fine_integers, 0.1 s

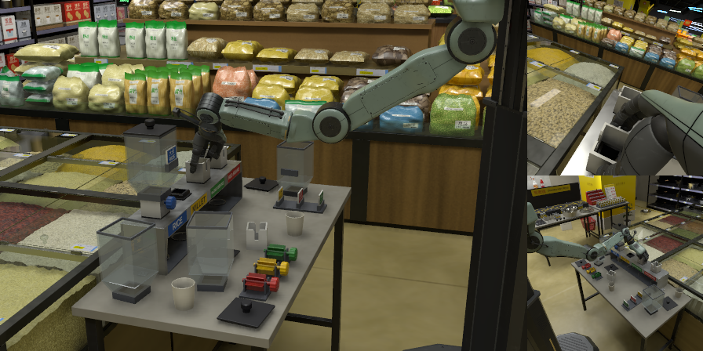R 697 -470 909, 28 -19 -94, -54 -84 0, 56, tips 20 16 149, 31 91 150, 8 91 150, -14 51 68. Base. Camera 1031 1436 1512, -26 -91 -32, -96 28 -1
69665,-46975,90938,28754,-8512,5028,5614,1968,1610,14867,3096,9145,15035,846,9123,14981,-1385,5147,6766,0,0,0

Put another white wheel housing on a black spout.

69675,-46960,90887,28761,-8505,5021,5948,1972,1358,14868,3097,9447,15035,846,9375,14981,-1380,5064,6813,-2,0,-1
